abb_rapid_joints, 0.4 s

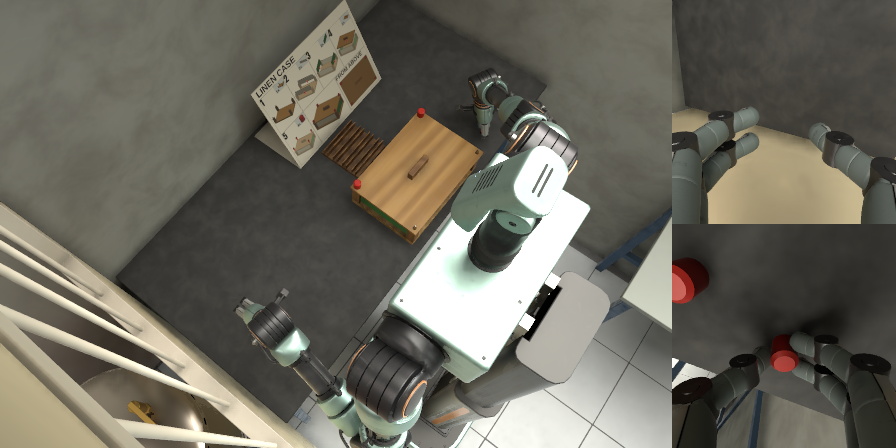R joints 9 41 33 37 -61 22, 277 -658 822, -17 -12 -98, 56 -83 0, 13, tips 0 -17 145, 12 13 147, -12 13 147. L joints -15 11 133 12 -95 9, 400 249 1067, 38 -5 -92, -93 -2 -38, 40, tips 0 29 145, 12 -28 147, -12 -28 147. Torso joints 926. Base. Camera 53 354 2368, 24 -29 -93, -80 -60 -2
T_ROB_R: MoveAbsJ [8.9,40.7,33.2,36.8,-61.0,22.4], vmax, fine, tool0;
T_ROB_R: g_MoveTo 13.2;
T_ROB_R: Set_thumb [0.0,-17.3,145.4];
T_ROB_R: Set_index [11.5,12.9,146.7];
T_ROB_R: Set_middle [-11.5,13.2,146.6];
T_ROB_L: MoveAbsJ [-14.7,11.0,133.2,11.7,-95.2,8.9], vmax, fine, tool0;
T_ROB_L: g_MoveTo 39.5;
T_ROB_L: Set_thumb [0.0,28.7,145.2];
T_ROB_L: Set_index [11.5,-27.8,146.9];
T_ROB_L: Set_middle [-11.5,-27.9,146.7];
Set_torso [925.8];
Set_base [0.0,0.0,0.0];

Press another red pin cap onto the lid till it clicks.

T_ROB_R: g_MoveTo 0.1;
T_ROB_R: Set_thumb [0.0,3.9,136.1];
T_ROB_R: Set_index [11.5,-2.5,139.6];
T_ROB_R: Set_middle [-11.5,-3.2,139.9];
T_ROB_L: g_MoveTo 39.7;
T_ROB_L: Set_thumb [0.0,28.9,145.2];
T_ROB_L: Set_index [11.5,-27.9,146.9];
T_ROB_L: Set_middle [-11.5,-28.5,146.6];
Set_base [-0.1,-0.1,0.0];
